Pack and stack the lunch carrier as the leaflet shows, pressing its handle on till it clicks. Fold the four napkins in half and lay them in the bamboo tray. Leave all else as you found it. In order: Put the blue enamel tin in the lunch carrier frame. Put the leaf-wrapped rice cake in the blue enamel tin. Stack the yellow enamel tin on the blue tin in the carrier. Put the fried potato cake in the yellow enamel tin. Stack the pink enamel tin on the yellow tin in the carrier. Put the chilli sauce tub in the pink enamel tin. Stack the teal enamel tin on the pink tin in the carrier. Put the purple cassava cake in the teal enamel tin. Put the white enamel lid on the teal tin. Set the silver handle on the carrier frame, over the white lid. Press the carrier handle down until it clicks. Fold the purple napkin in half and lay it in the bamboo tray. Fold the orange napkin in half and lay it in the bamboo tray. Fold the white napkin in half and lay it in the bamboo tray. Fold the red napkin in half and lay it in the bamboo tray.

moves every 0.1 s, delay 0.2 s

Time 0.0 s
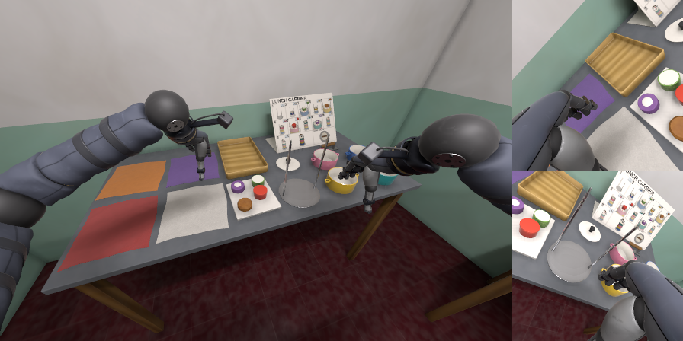C538 R566577329500600500491500600096t515488623i521606624m504606625r487607622l472604602e634565273 L464576355500600500509500400096t515512623i521394624m504394625r487393622l472396602e398556295 E495538

hold
R500498500 L500498500
R500493500e500493500 L500493500e500493500
R500487500e500486499 L500486500e500486500
R500481499e500480499 L500480499e500480500
R499476499e500477501 L500476499e500477500
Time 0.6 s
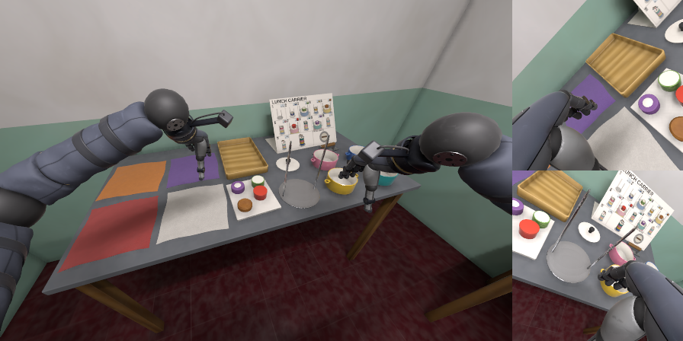C538 R566577329500600500491500600096t515488623i521606624m504606625r487607622l472604602e634565273 L464576355500600500509500400096t515512623i521394624m504394625r487393622l472396602e398556295 E495538

R500471500e499477504 L500472500e501475501
R500477500e499481502 L500478500e501480501
R500480500e500481500 L500480500e500481500
R500478500e500478500 L500478500e500478500
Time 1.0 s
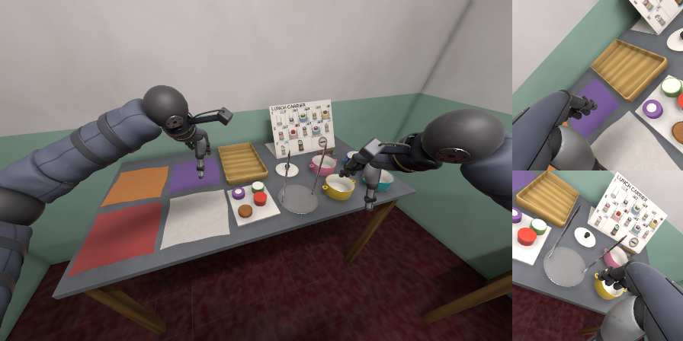C538 R566575329500600500491500600096t515488623i521606624m504606625r487607622l472604602e633565274 L464573355500600500509500400096t515512623i521394624m504394625r487393622l472396602e399555296 E495538

R500477500e500478500 L500477500e500477500
R500478500e500478500 L500478499e500478500
R500479500e500478499 L500479500e500479500
R500478500e500478500 L500478500e500478500
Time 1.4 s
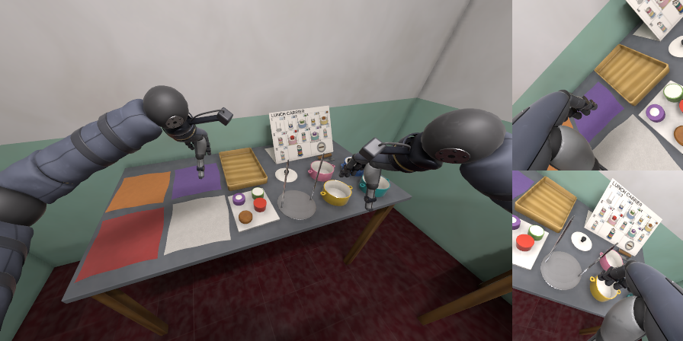C538 R566576329500600500491500600096t515488623i521606624m504606625r487607622l472604602e633566274 L464574355500600500509500400096t515512623i521394624m504394625r487393622l472396602e399556296 E495538

R500479500e500478499 L500479500e500478500
R500478499e500478500 L500478500e500478500
R500481499e500480499 L499481500e500481500
R500485500e501481497 L500485500e499482499
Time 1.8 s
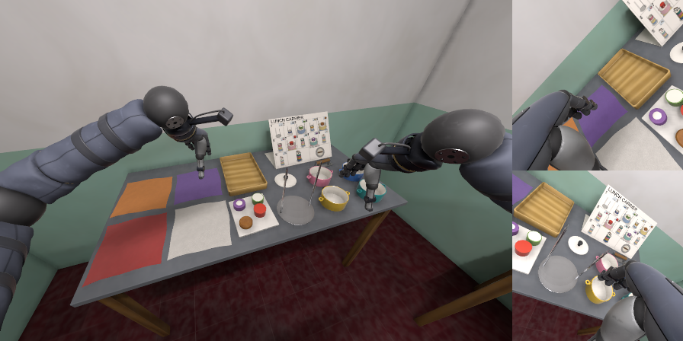C538 R566576329500600500491500600096t515488623i521606624m504606625r487607622l472604602e633566274 L464574355500600500509500400096t515512623i521394624m504394625r487393622l472396602e399556296 E495538

R500490500e502484496 L500490500e499486499
hold
hold
hold
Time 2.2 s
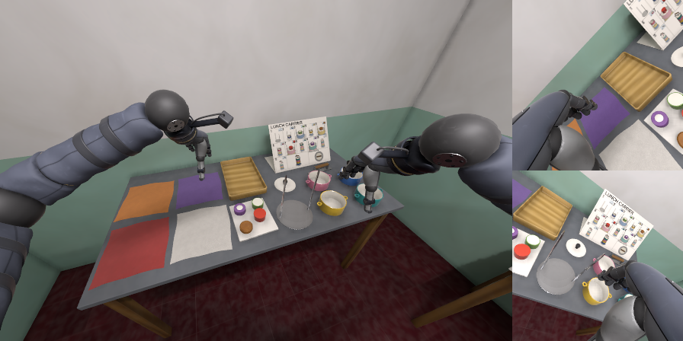C538 R566577329500600500491500600096t515488623i521606624m504606625r487607622l472604602e634564273 L464576355500600500509500400096t515512623i521394624m504394625r487393622l472396602e398555296 E495538

hold
hold
hold
B500500495
B501500487
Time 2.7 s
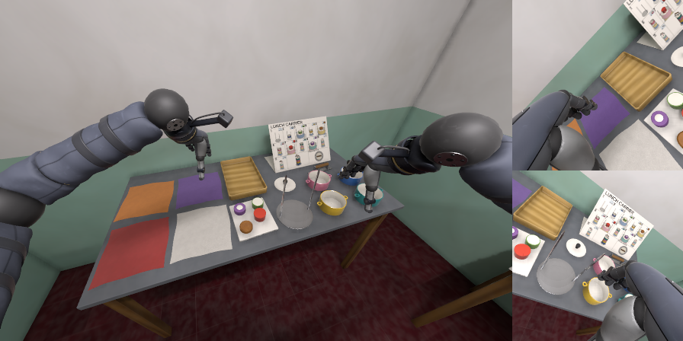C538 R566577329500600500491500600096t515488623i521606624m504606625r487607622l472604602e634564273 L464575355500600500509500400096t515512623i521394624m504394625r487393622l472396602e398555295 E495538

R500500500 B502500478
B503500470
L502500500 B503500462
R501500500 B504500454
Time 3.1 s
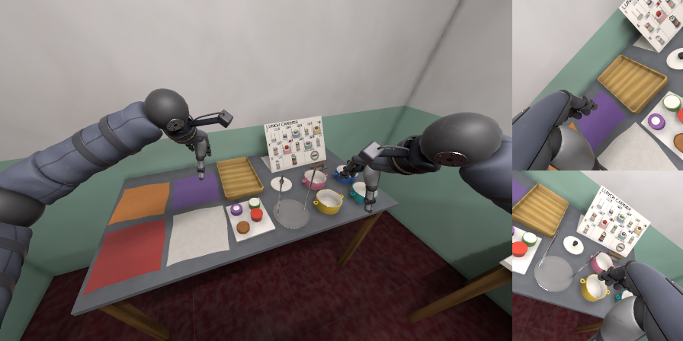C538 R566577329500600500491500600096t515488623i521606624m504606625r487607622l472604602e634564273 L464575355500600500509500400096t515512623i521394624m504394625r487393622l472396602e399555296 E495538

B505500447
R501499499 L501499500 B505500441
B506500435
R501500499 B506500430
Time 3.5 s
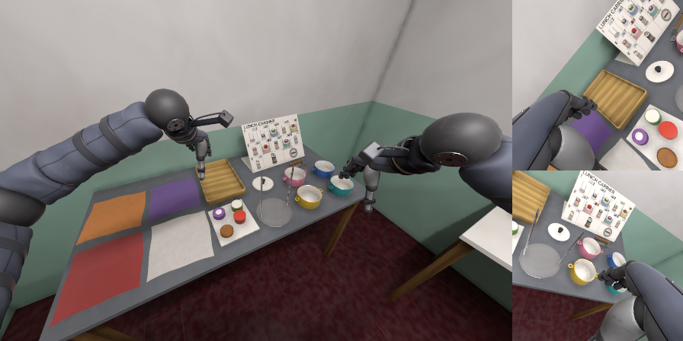C538 R566577329500600500491500600096t515488623i521606624m504606625r487607622l472604602e634564273 L464575355500600500509500400096t515512623i521394624m504394625r487393622l472396602e399555296 E495538

B507500426
R501500500 B507500423
L501500500 B507499420
B507499418
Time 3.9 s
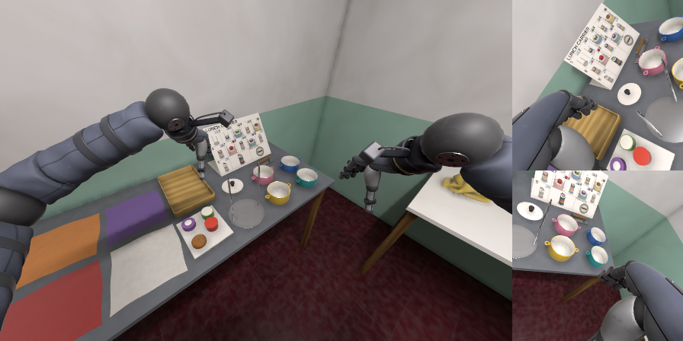C538 R566577329500600500491500600096t515488623i521606624m504606625r487607622l472604602e636564269 L464575355500600500509500400096t515512623i521394624m504394625r487393622l472396602e401555299 E495538

B507499417
B507499418
B507499419
B507499421
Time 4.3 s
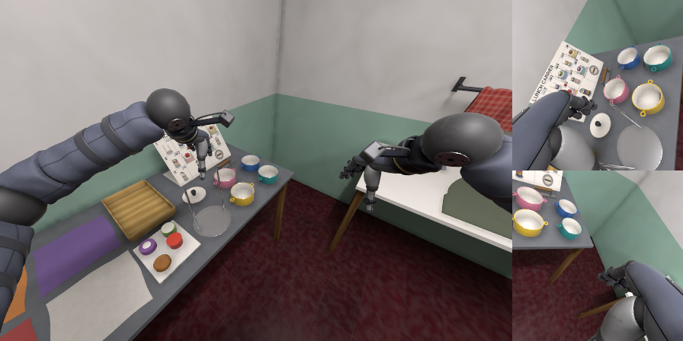C538 R566577329500600500491500600096t515488623i521606624m504606625r487607622l472604602e634564272 L464575355500600500509500400096t515512623i521394624m504394625r487393622l472396602e399555296 E495538

B507499423
B507499427
B506500432
L499499499 B505500438
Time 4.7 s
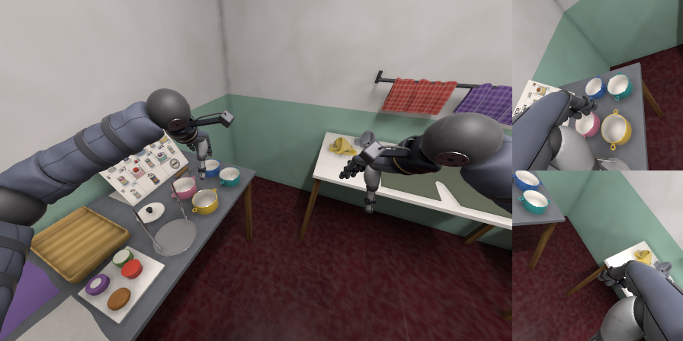C538 R566577329500600500491500600096t515488623i521606624m504606625r487607622l472604602e634564272 L464575355500600500509500400096t515512623i521394624m504394625r487393622l472396602e399555296 E495538

B505500443
R499499499 B505500449
L499500500 B504500457
B503500465
